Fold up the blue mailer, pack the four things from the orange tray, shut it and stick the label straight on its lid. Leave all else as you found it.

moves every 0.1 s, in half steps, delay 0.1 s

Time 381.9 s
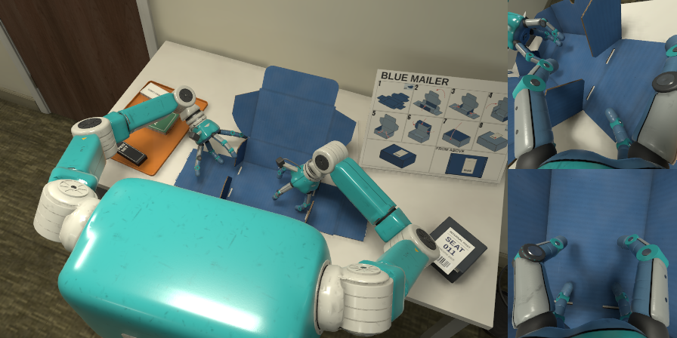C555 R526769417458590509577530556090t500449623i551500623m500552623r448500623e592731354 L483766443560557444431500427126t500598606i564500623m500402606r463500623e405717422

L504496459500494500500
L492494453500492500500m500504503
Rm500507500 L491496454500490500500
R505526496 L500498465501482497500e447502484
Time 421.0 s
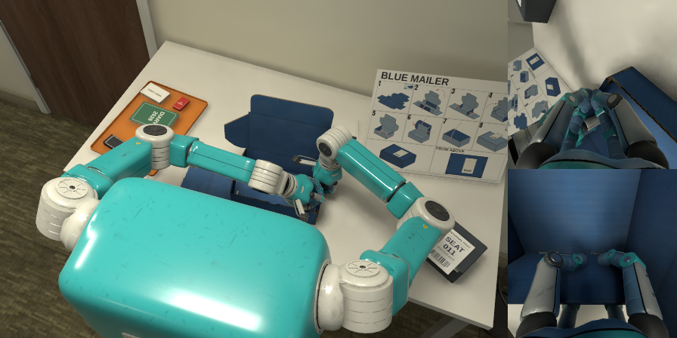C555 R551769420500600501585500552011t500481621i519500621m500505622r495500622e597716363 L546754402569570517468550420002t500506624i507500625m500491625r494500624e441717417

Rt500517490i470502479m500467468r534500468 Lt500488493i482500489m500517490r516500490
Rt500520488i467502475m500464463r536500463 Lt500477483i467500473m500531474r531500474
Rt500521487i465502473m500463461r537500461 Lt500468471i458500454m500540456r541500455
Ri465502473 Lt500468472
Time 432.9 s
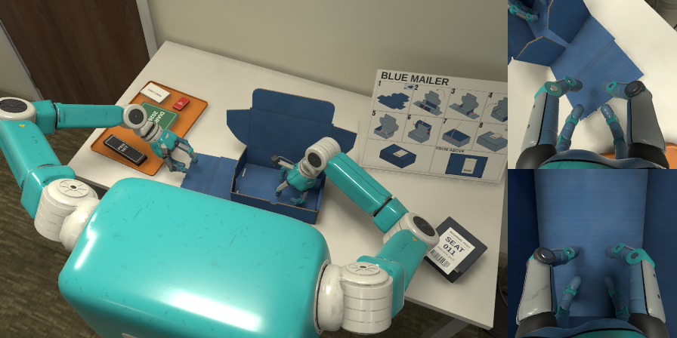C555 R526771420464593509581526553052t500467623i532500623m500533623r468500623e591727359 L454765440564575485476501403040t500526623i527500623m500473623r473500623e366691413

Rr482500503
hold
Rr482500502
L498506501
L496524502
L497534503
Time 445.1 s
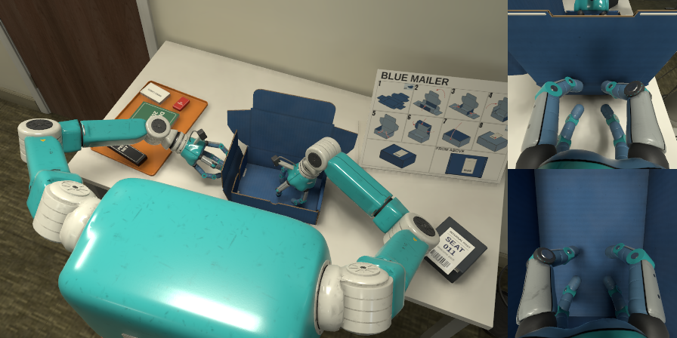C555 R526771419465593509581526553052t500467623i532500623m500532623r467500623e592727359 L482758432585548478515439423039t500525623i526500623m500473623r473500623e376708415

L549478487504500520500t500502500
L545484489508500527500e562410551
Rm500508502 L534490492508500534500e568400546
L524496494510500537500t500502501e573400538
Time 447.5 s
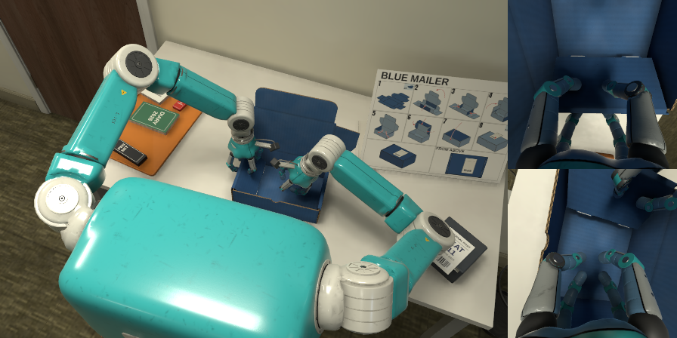C555 R525755415463590525563504578024t500482623i518500623m500520623r482500623e599722356 L497763436502600501551500414040t500527623i529500624m500473623r473500623e439665426

R495482485524474496500t500505500i494500500m500495500r506500500 L496534502i497500499
R494480487524474496500t500505500i494500500m500495500r506500500 L496514500499500503500
R495480485524474496500t500505500i494500500m500495500r506500500 Li497500499r501500499
R497480484524474496500t500505500i494500500m500495500r506500500
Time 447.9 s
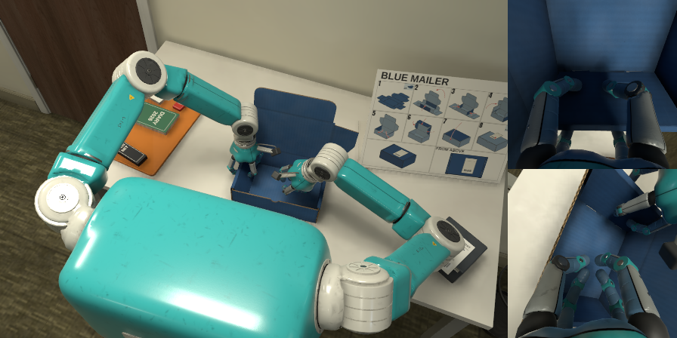C555 R524752412461586533549489587014t500487623i513500624m500515623r487500624e603721352 L496766436500600501551501414040t500527623i528500624m500473623r473500623e440668426

R496482486524474496500t500505500i494500500m500495500r506500500 Lt500499499i497500499
R496482486524474496500t500505500i494500499m500495500r506500499
R495480485526474495500t500505500i493500499m500495500r507500499 L499500498i497500499
R495480485526474495500t500506499m500494499
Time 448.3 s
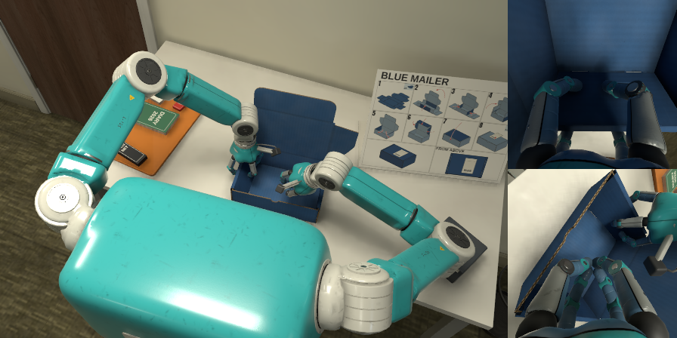C555 R523747409455579542528468591004t500492624i507500624m500510624r493500624e606720348 L496766436500600501551501414040t500527623i528500623m500473623r473500623e440668426

R492482486524474496500m500494499e517488484 Li497500499r501500500
R484482489524474496500t500504498i496500498r503500498
R462484499521480497500t500507496i491500495m500493496r509500495 Lt500498500i495500499m500503499r503500499
R440488507514486498500m500493496 Lt500495498i491500497m500508497r508500497
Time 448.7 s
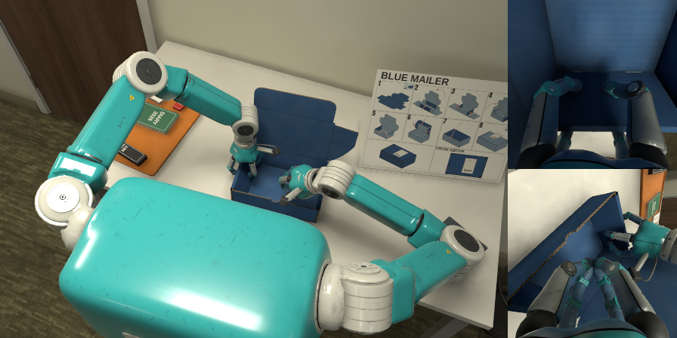C555 R520744408450574546514454588002t500493624i507500625m500508624r493500624e608719347 L497766436500600501551501414040t500526623i527500623m500473623r473500623e440668426

R450492507508492499500t500507497m500493496r509500496 Lt500493498i488500496m500512496r512500496
R479496503 Lt500495498i490500497m500510497r510500497
Lt500498500i495500499m500505499r505500499
Lt500501500i499500499m500501500r500500501
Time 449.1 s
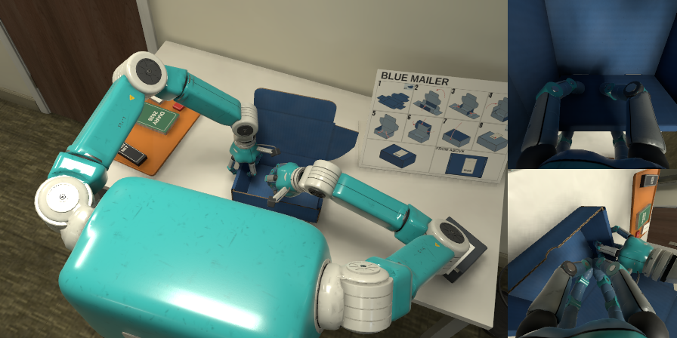C555 R513744409449572547510451587002t500493625i506500624m500508624r494500624e603721351 L496767436500600500551500414032t500523622i523500622m500477622r477500622e440669426

Rt500506497i492500496r508500496 Lt500499500i497500499m500502500r502500500
L498502501t500492497i487500495m500512495r512500495
L496506502t500484493i477500489m500523488r523500488
L495508502t500480489i470500482m500530482r529500482
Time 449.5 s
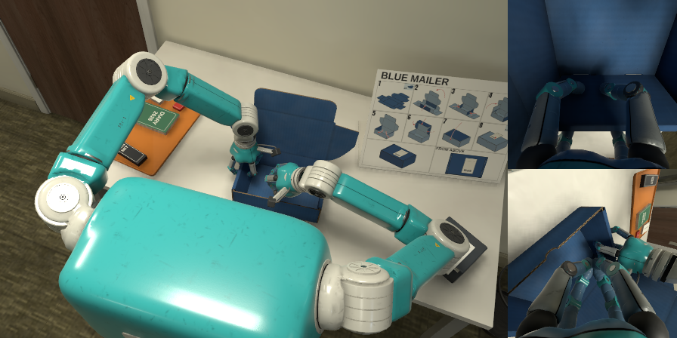C555 R513744409449572547510451587002t500493625i506500624m500508624r494500625e604721351 L496767436500600501551500414029t500521621i523500622m500478621r478500621e440669426

R500498500r507500496 L493512503t500479487i466500478m500532478r532500479
L492516506t500476485i463500474m500535475r534500475
Rt500505497i493500496 L492520506499498503500t500475484i462500472m500536472r535500473
L493518503t500479486i465500474m500534474r533500474
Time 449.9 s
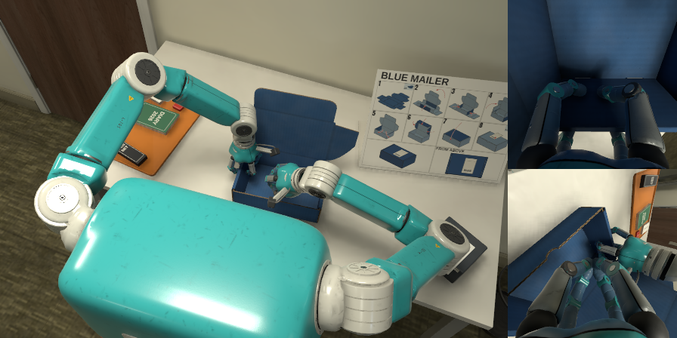C555 R513744409449572547511451587002t500493625i506500624m500508624r494500624e604721351 L496768437501600501551500414010t500511616i512500617m500488617r489500617e440670426

Rt500505496 Lt500487491i475500481m500525481r524500481
hold
hold
Rt500505497
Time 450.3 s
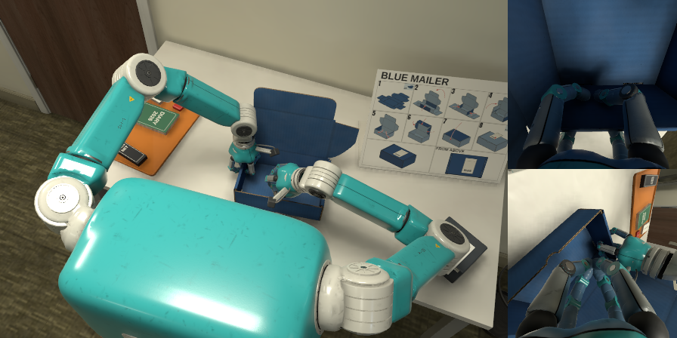C555 R513744409449572547511451587002t500492624i506500624m500508624r494500624e604721351 L496768437500600501551501414011t500512617i513500617m500488617r488500617e440670426

hold
Rr506500496
hold
R496498502i494500496
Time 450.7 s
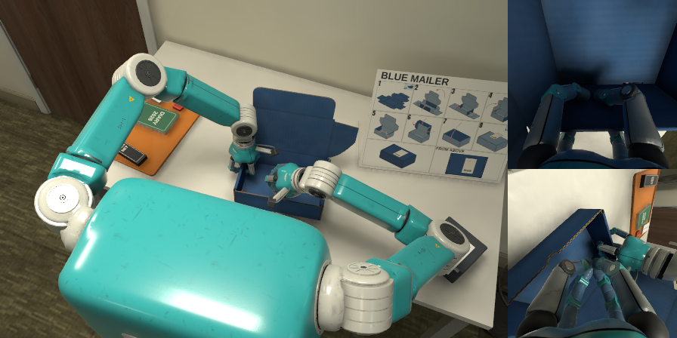C555 R513744409449572547511451587002t500492624i506500624m500508624r494500624e604721351 L496768437500600501551501414011t500512617i513500617m500488617r488500617e440670426

R477498512500498500500
R458498523m500494497
R465498520
Ri494500497r506500497
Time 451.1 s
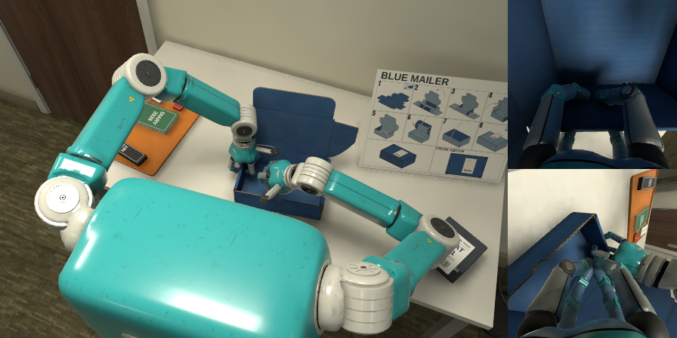C555 R507744412449572546510451587002t500493623i506500624m500508624r494500624e598722357 L496768437500600501551501414011t500512617i513500617m500488617r488500617e440670426

Rt500504498
hold
hold
Rt500504497
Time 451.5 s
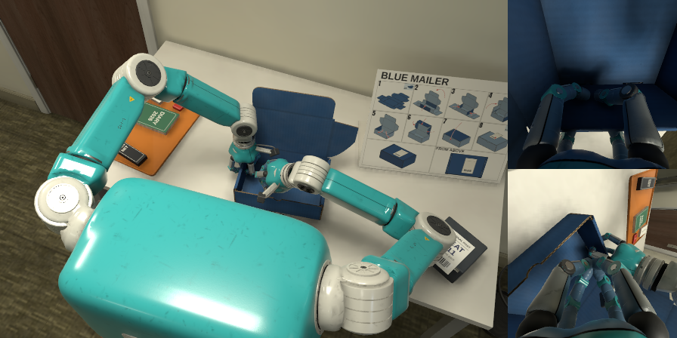C555 R507743412449572547510451587002t500492624i507500624m500508624r493500624e598722357 L496768437500600501551501414011t500512617i514500617m500487617r488500617e440670426

R499500503
R500500504
hold
hold
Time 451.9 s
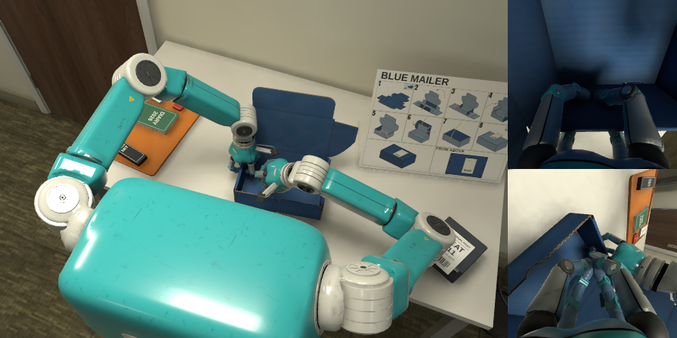C555 R507744412449572546510451587002t500492623i507500624m500508624r494500624e598722357 L496768437500600501551501414011t500512617i514500617m500487617r488500617e440670426

hold
R459514511500496500500
R423528523500494500500
R428532521
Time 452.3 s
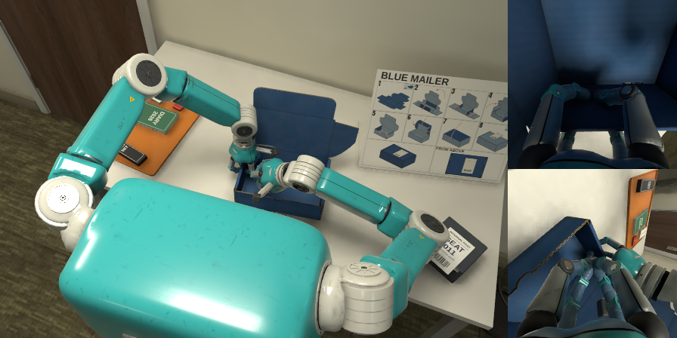C555 R499747415447572545508451587002t500492623i507500624m500508624r494500624e591725361 L496768437500600501551501414011t500512617i514500617m500487618r488500617e440670426

R459530511500498500500t500504498
R485524505500498500500
R496518502r505500497
R503514501
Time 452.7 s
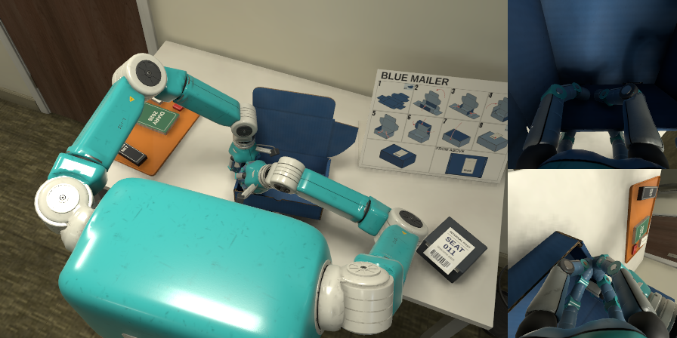C555 R493752416447572545507451587002t500492623i506500624m500508624r494500624e586728362 L496768437500600501551501414011t500512617i514500617m500487618r488500617e440670426

R503512501
R502512499
R502512499
Ri495500497m500495497
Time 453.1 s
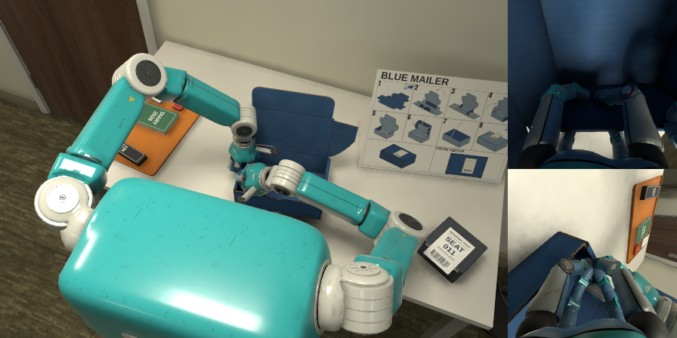C555 R493754416446571545507450587002t500492623i507500624m500508624r493500623e587729361 L496768437500600501551501414011t500512617i514500617m500487618r488500617e440670426

R502510499
Ri494500497
hold
hold
R502514499
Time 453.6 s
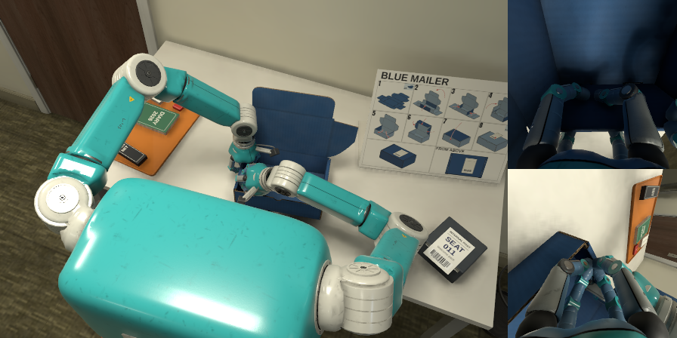C555 R493754416446571545507450586002t500492623i507500623m500508623r493500623e587729361 L496768437500600501551501414011t500512617i514500617m500487618r488500617e440670426

R502518499
R504522498
R504524498
R505528498
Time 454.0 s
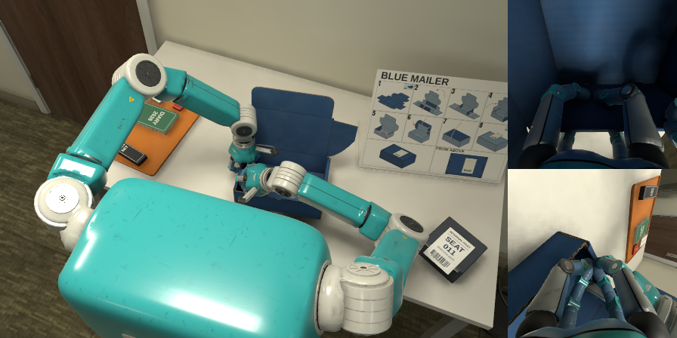C555 R493754416445570546508450586002t500492623i508500624m500508623r493500623e587730360 L495768437500600501551501414011t500512617i514500617m500487618r488500617e440670426

R505532496m500495497
Rt500503498i492500497
R503532497
hold
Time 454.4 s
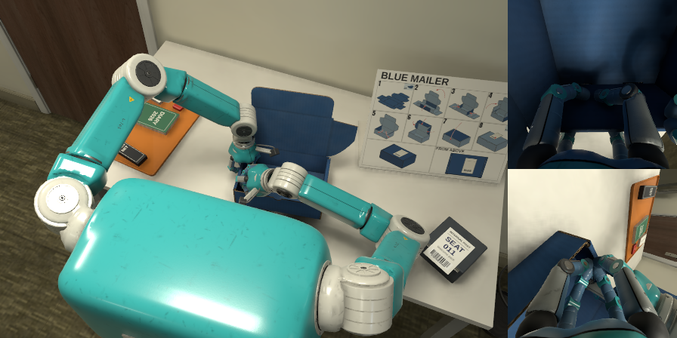C555 R494755416445569546508449586002t500492623i510500624m500508623r493500623e587730360 L495768437500600501551501414011t500512617i514500617m500487618r488500617e440670426

Ri490500496
Lt500488492i475500483m500524482r523500483
Lt500493496i482500490m500517489r516500490
Lt500499500i490500496m500509496r508500496
Lt500503502i495500499m500504499r503500499
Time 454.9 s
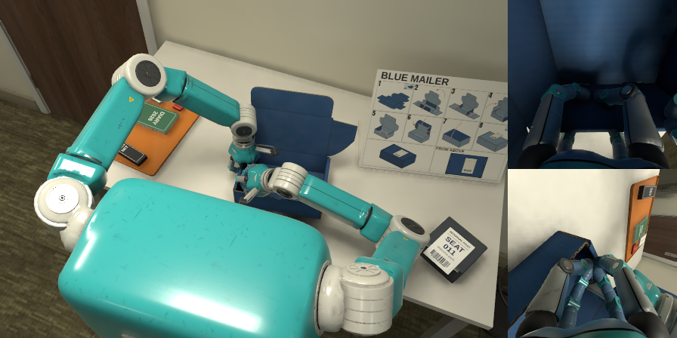C555 R494755416445569546508449586002t500492623i510500624m500507623r493500623e587730360 L495768437500600501551501414012t500512617i514500618m500487617r488500617e440670426

Lt500505502i499500500m500500501r499500501
Lt500506503i502500501m500498502r496500502
Rt500508496i484500493m500489494r512500493 Li504500502m500495503r494500503
Rt500509495i482500491m500487493r514500492 Lt500504502i504500502m500495502r494500502
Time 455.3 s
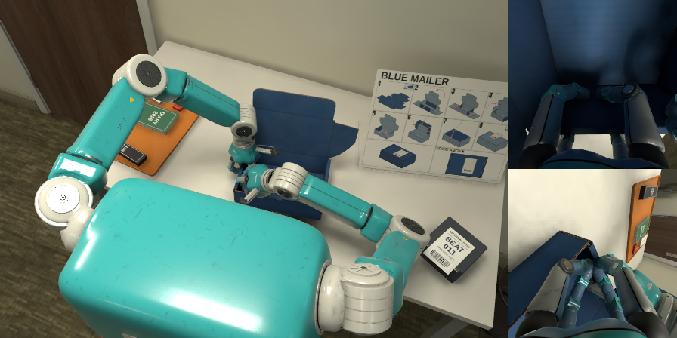C555 R494755416445570546508450586001t500493622i509500624m500507623r493500623e588730360 L495769437500600500551500414019t500518620i515500619m500486619r486500619e440671426

Rt500510495i481500490m500486492r516500491 Lt500500501i501500502m500498502r498500502
Rt500511494i480500489m500485491r517500490 Lt500501501i501500501m500498501r498500501
Rt500512494i479500488m500484490r518500489 Li500500501r499500501
Rt500513493i478500487m500483489r520500487 Lt500499500m500500501r500500501
Rt500514492i477500486m500482488r521500486 Li499500500m500501500
Rt500515491i476500485m500481487r522500485 L499500503r501500500
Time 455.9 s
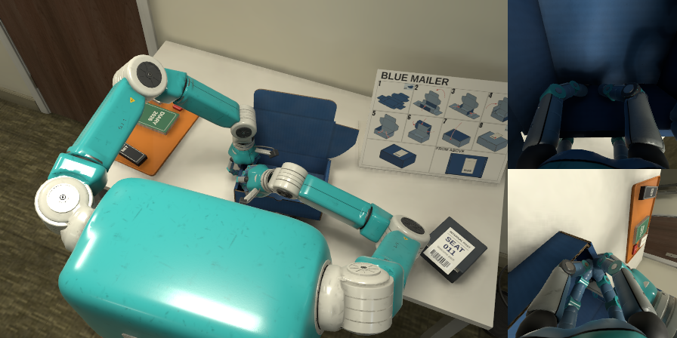C555 R494755416445570546508449586000t500495623i507500623m500506622r494500623e587730360 L495770437500600500551500414023t500519622i518500621m500483621r482500622e440671426

Rt500512493i479500488m500484490r519500488
Rt500505497i489500495m500494496r509500495 L499500503m500501500r501500500
Rt500503498i492500497m500497498r506500497 Lr501500500
Rr506500497 Lt500499500
Li499500500
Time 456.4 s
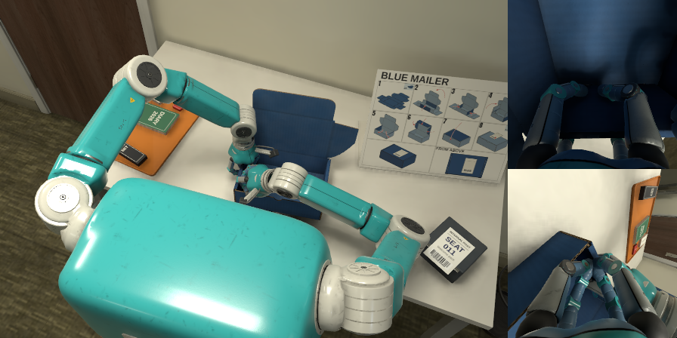C555 R494755416445570546508449586001t500493623i508500624m500507623r493500624e587730360 L495770437500600500551500414022t500519622i518500621m500483621r483500621e440671426

Lr501500500
R501532497t500504498r506500497 Lt500499500i498500500m500501500
R501534497
R503536497
R503538497t500503498 Lt500499500m500501500r501500500
